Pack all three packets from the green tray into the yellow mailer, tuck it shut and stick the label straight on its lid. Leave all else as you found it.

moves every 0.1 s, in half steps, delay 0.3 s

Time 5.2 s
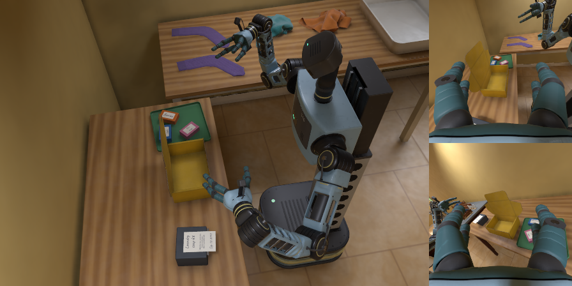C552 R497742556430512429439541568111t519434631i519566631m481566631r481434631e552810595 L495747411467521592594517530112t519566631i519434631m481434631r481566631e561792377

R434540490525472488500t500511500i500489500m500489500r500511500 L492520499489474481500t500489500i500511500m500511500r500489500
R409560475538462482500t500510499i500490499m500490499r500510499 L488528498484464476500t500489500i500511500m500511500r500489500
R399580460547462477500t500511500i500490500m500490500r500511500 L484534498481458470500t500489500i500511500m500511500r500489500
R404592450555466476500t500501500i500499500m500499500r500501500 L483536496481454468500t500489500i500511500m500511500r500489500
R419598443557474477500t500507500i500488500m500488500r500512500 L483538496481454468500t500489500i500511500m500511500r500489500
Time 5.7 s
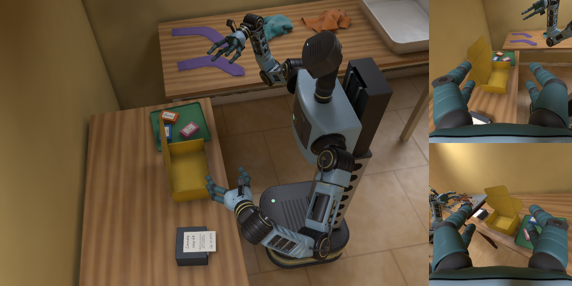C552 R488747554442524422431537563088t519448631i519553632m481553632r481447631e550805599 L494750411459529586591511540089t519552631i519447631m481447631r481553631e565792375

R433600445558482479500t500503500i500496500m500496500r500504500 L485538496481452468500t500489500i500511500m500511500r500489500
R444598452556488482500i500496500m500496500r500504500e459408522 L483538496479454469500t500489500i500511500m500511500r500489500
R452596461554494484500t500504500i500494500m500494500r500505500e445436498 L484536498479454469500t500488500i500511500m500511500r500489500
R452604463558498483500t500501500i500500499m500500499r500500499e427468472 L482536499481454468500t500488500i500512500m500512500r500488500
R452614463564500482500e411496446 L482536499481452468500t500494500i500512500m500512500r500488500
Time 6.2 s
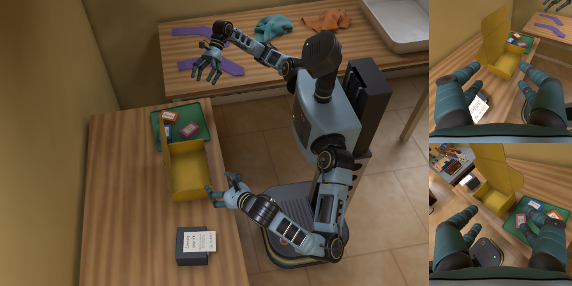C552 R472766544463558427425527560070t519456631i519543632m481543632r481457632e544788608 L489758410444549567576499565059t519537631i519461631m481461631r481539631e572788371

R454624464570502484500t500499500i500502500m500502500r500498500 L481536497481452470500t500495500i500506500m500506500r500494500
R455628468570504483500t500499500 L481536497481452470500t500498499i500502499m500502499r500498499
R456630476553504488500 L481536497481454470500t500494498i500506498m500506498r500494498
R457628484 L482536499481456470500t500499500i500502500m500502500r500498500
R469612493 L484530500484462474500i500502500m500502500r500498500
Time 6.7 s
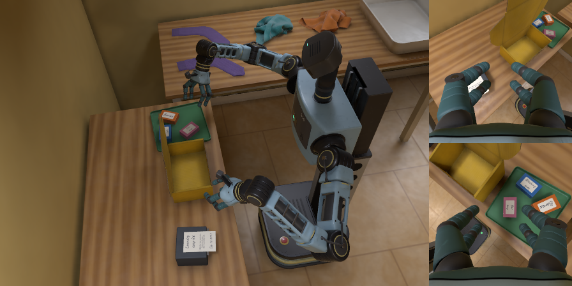C552 R461793536475590463426507567069t519458631i519543631m481543631r481457631e526781599 L484767409440572535547496588033t519524631i519475631m481475631r481525631e571777367

R484586498 L488520504487472480500
R496552499 L494510503492482489500
hold
hold
R502500500
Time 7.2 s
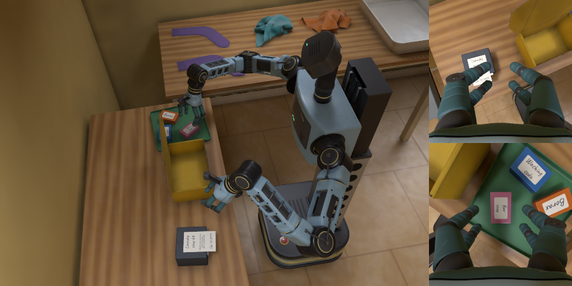C552 R454814535478594475427501568069t519457631i519543631m481543631r481457631e523786594 L481773408448584513523499597030t519523631i519477631m481477631r481523631e561775370

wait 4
L504500501
R504496499
L504498501
L504498499
hold
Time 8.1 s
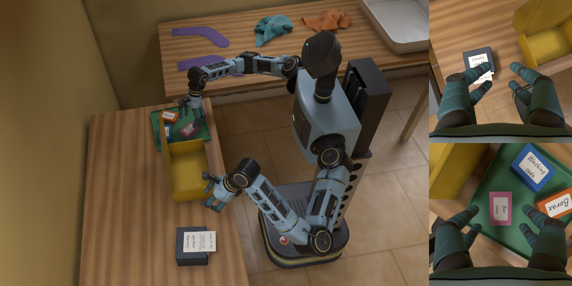C552 R454815535477594475427500568069t519457631i519543631m481543631r481457631e523787594 L481774408448585512522500598030t519523631i519477631m481477631r481523631e561775370

hold
hold
R498516498
R495534493
R490556487
R488568486
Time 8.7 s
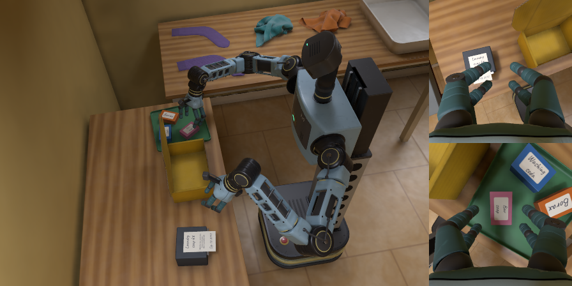C552 R455815535477594475427500568069t519457631i519543631m481543631r481457631e523787594 L481774408448585512522500598030t519523631i519477631m481477631r481523631e561775370

R490562487
R495546493
R499526496
R500510500500500502500
hold
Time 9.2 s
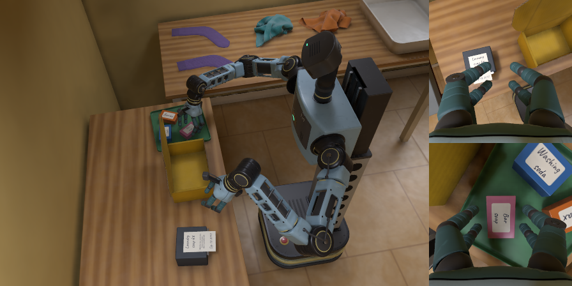C552 R452826532478594475427501568069t519457631i519543631m481543631r481457631e523790592 L481774408448585512522500598030t519523631i519477631m481477631r481523631e561775370

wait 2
Rt500505500i500496500m500496500r500504500
hold
Ri500496500m500496500r500504500
Rt500505500i500496500m500496500r500504500
Rt500505500i500496500m500496500r500504500
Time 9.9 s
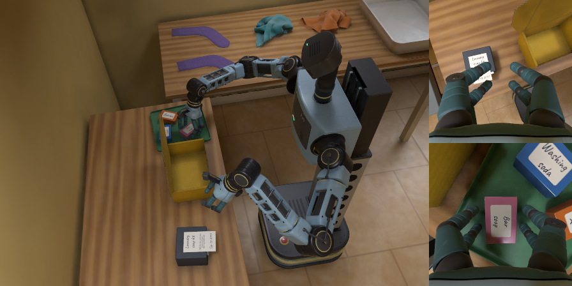C552 R452829532477594476427500568066t519459631i519542631m481542631r481458631e524791592 L481774408448585512522500598030t519523631i519477631m481477631r481523631e561775370

Rt500505500i500495500m500495500r500505500
Rt500505500i500495500m500495500r500505500
Rt500505500i500495500m500495500r500505500
Rt500505500i500495500m500495500r500505500
Rt500501500i500500499m500495500r500505500
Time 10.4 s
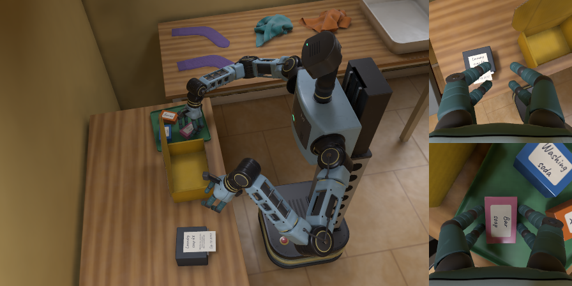C552 R452829532477594476427500568052t519467631i519535631m481535631r481464631e524791592 L481774408448585512522500598030t519523631i519477631m481477631r481523631e561775370

Rm500500499r500505500
Rt500503499i500496499m500497499r500503499
Rt500507499i500490499m500491499r500508499
Rt500510498i500484498m500484497r500512497
R502492500i500484497m500484497r500513497
R502480500
R502456498500502500500
R503424493500508500500i500486498
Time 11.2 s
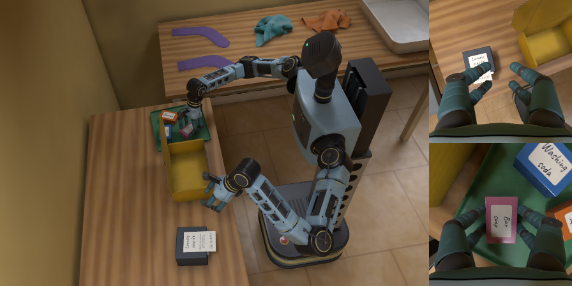C552 R452829532477594476427500568047t519470631i519533631m481533631r481469631e524791592 L481774408448585512522500598030t519523631i519477631m481477631r481523631e561775370

R505400477500516500500
R505388453500526500500e455480458
R506398418500532500500
R507420384500538500500
R511448355500540500500
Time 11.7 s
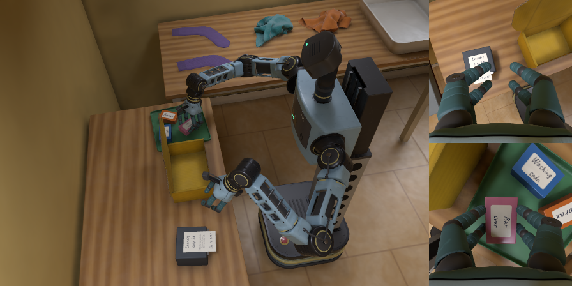C552 R452816530476594477431500572047t519470631i519533631m481532631r481469631e519787590 L481774408448585512522500598030t519523631i519477631m481477631r481523631e561775370

R516472336500540500500
R521488329500540502500e448478366
R523496327500540502500e459474360
R525502330498540502500e471468357
R524504335498538502500e483460357
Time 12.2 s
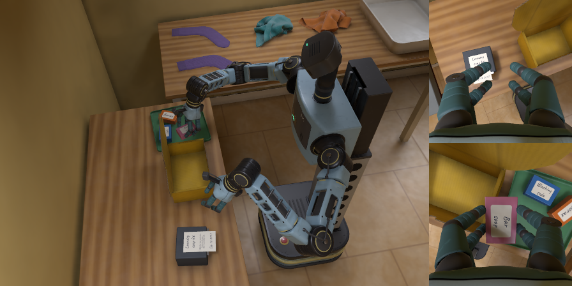C552 R453803504471595485453500588047t519470631i519533631m481532631r481469631e506784567 L481774408448585512522500598030t519523631i519477631m481477631r481523631e561775370

R521504357498534502500e495460371
R518504390498526502500
R514502429498518502500
hold
hold
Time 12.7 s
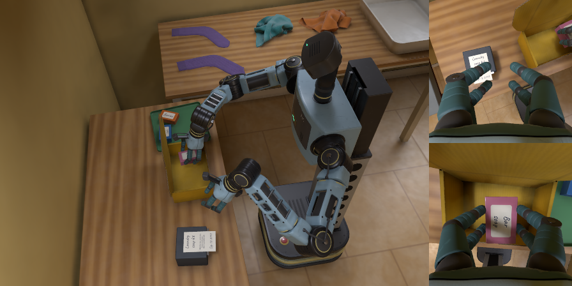C552 R457804470468594494478499598047t519470631i519533631m481532631r481469631e503777539 L481774408448585512522500598030t519523631i519477631m481477631r481523631e561775370

hold
hold
hold
R498518500
R492542499
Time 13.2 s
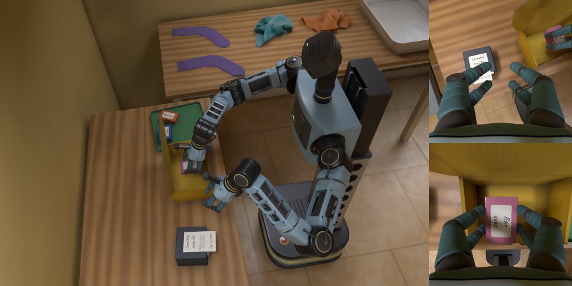C552 R458804464467594495484500599047t519470631i519533631m481532631r481469631e503776535 L481774408448585512522500598030t519523631i519477631m481477631r481523631e561775370

R490576498
R490596498
R492602499
R498592502
R501568504
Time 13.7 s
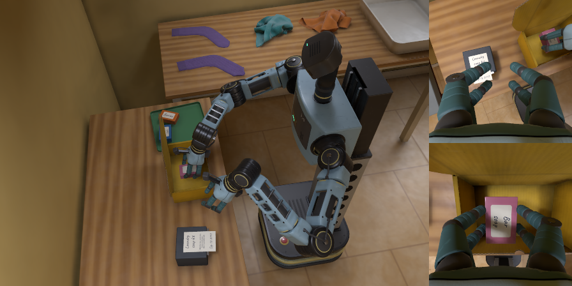C552 R457815463467594495484499599047t519470631i519533631m481532631r481469631e504780535 L481774408448585512522500598030t519523631i519477631m481477631r481523631e561775370

R503542504
R502520502
hold
hold
hold
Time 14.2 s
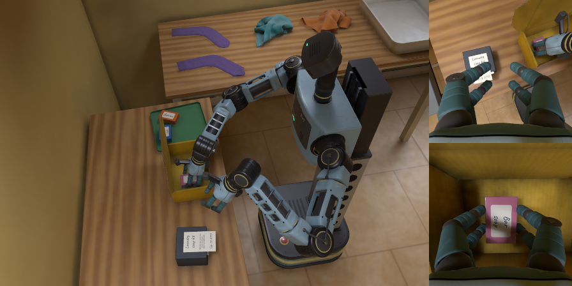C552 R456828463467594495484500599047t519470631i519533631m481532631r481469631e506785535 L481774408448585512522500598030t519523631i519477631m481477631r481523631e561775370

R502494502t500507498i500489498m500489498r500510498
R502488502t500502500i500496500m500496500r500503500
R503468504t500499500i500501500m500501500r500499500
R505444503t500497500i500503500m500503500r500497500
R507412507t500495500i500505500m500505500r500495500e490470498
R510392515t500490500i500509500m500509500r500491500e488466502
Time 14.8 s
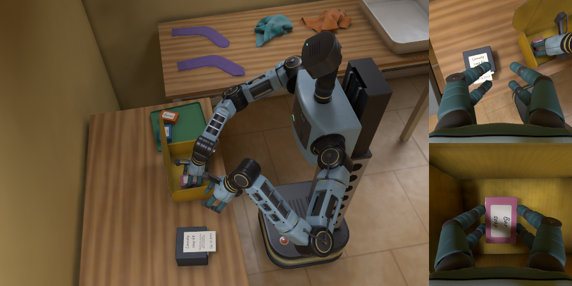C552 R456827463467594495484500599049t519469631i519534631m481533631r481468631e506784535 L481774408448585512522500598030t519523631i519477631m481477631r481523631e561775370

R510392537500504500500t500493500i500505500m500506500r500493500
R504408568500508500500m500503500r500496500
R495438606500512500500e485476587
R486464636500516500500e490486611
R481484657500520500500
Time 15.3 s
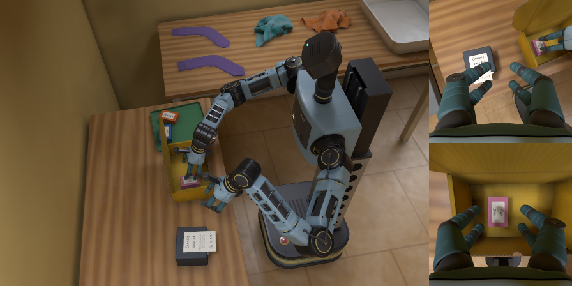C552 R457808467466594495485500599064t519460631i519541631m481540631r481460631e503778539 L481774408448585512522500598030t519523631i519477631m481477631r481523631e561775370

R480492665502522500500
R479496669502522500500
R479496669502520500500
R479498669502520500500
R477498669502520500500
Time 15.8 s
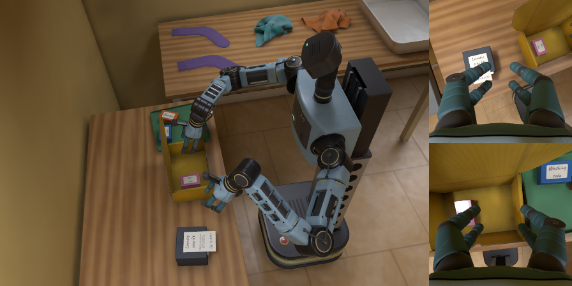C552 R454803494465594498497501600064t519460631i519541631m481540631r481460631e502777558 L481774408448585512522500598030t519523631i519477631m481477631r481523631e561775370

R474500668502522500500
R471504662502522502500
R457516646500522502500
R440530626500520502500
R418544599500520502500
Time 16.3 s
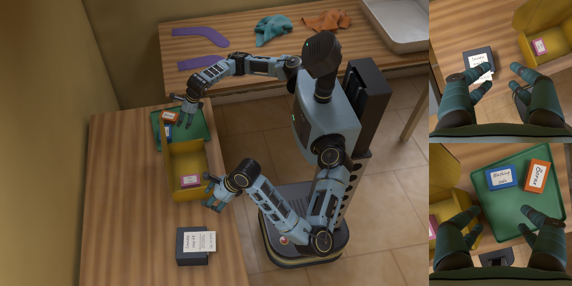C552 R448803532465594504513500599064t519460631i519541631m481540631r481460631e513776586 L481774408448585512522500598030t519523631i519477631m481477631r481523631e561775370

R406554575502518502500
R417552551502514502500
R436540532502510502500
R464524517
hold
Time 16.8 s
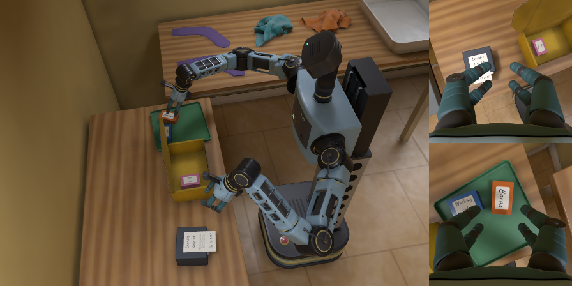C552 R432812552466594509526500597064t519460631i519541631m481540631r481460631e514777588 L481774408448585512522500598030t519523631i519477631m481477631r481523631e561775370

hold
R500500498500502502500
hold
hold
R502498500
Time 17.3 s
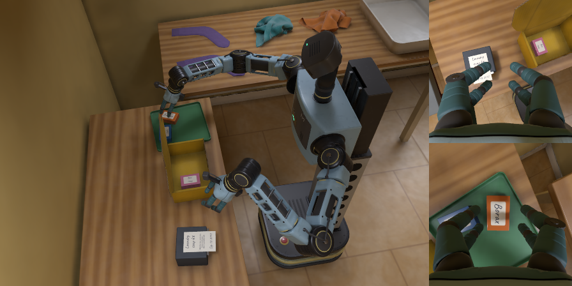C552 R428815555466593510528500596064t519460631i519541631m481540631r481460631e513777586 L481774408448585512522500598030t519523631i519477631m481477631r481523631e561775370

R498506500t500497500i500502500m500503500r500497500
R494522503
R486544504500502500500
R481564507500504500500m500501500
R481566507i500501500
R487556506
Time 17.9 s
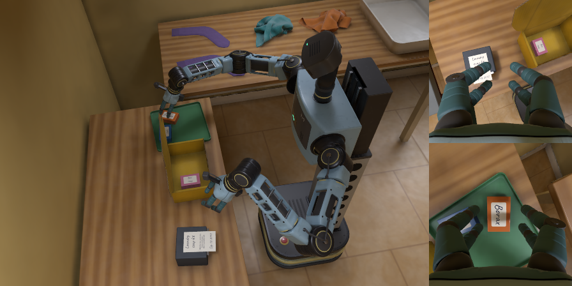C552 R427816554465593511529500596067t519458631i519541631m481542631r481459631e512778585 L481774408448585512522500598030t519523631i519477631m481477631r481523631e561775370

R495534505
hold
R502506502
hold
hold
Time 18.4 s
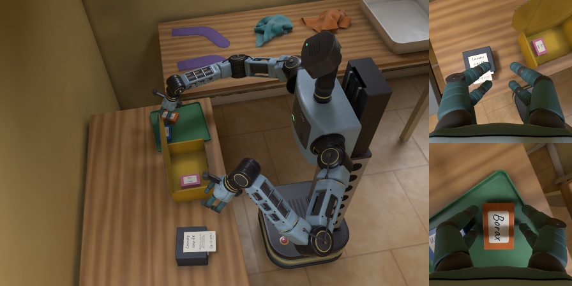C552 R423828556466593511531500595069t519457631i519542631m481543631r481458631e512781582 L481774408448585512522500598030t519523631i519477631m481477631r481523631e561775370

hold
Rt500505500i500495500m500495500r500505500
hold
Rt500505500
Rt500505500i500495500m500495500r500505500
Rt500505500i500495500m500495500r500505500
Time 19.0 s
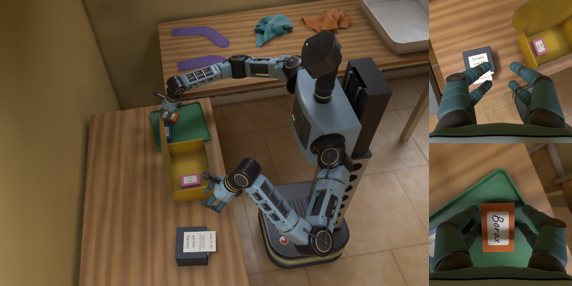C552 R423828556466593511531500595066t519459631i519541631m481541631r481459631e512781582 L481774408448585512522500598030t519523631i519477631m481477631r481523631e561775370

Rt500505500i500495500m500495500
Rt500505500i500495500m500495500r500505500
Rt500502500i500499500m500495500r500505500
Ri500498500m500498500r500502500
Rt500504499i500493499m500493499r500506499
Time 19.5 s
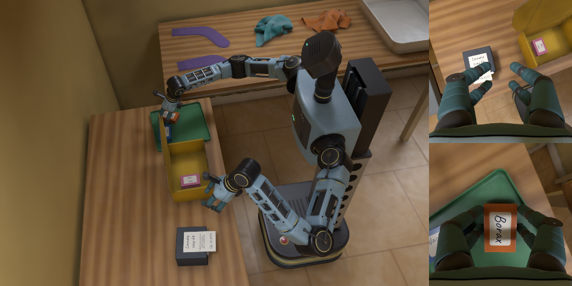C552 R423828556466593511531500595052t519466631i519535631m481534631r481465631e512781582 L481774408448585512522500598030t519523631i519477631m481477631r481523631e561775370

Rt500508499i500487498m500488498r500512498
Rt500509498i500485497m500485497r500514497
R502496500
R502488500
R504472499
R507446493500498500500
R514422486500494500500
R533404475500490500500e499480510
R554398468500486500500
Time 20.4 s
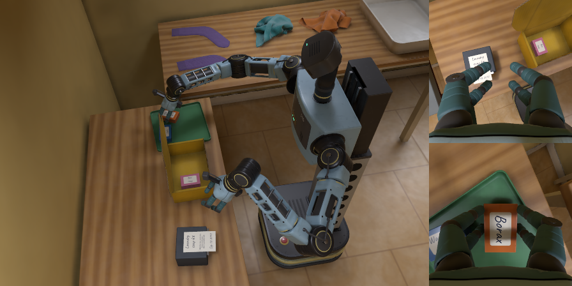C552 R423826556466593511531500595050t519467631i519534631m481533631r481467631e512781582 L481774408448585512522500598030t519523631i519477631m481477631r481523631e561775370

R584408463500482500500
R603426460500480500500
R607450444500478500500
R598470423500478498500
R573484390500476498500
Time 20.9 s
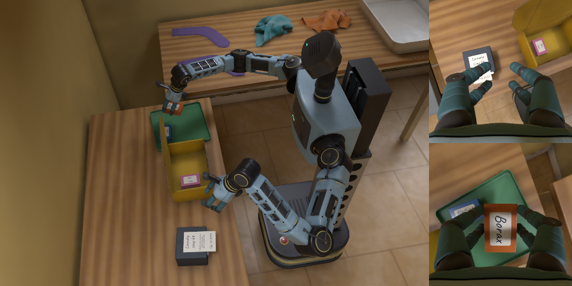C552 R435806549464593508521500598050t519467631i519534631m481533631r481467631e514776589 L481774408448585512522500598030t519523631i519477631m481477631r481523631e561775370

R550492363500476498500
R536496345500478498500
R529498338500478498500
R522500337500478498500
R517502340498478500500
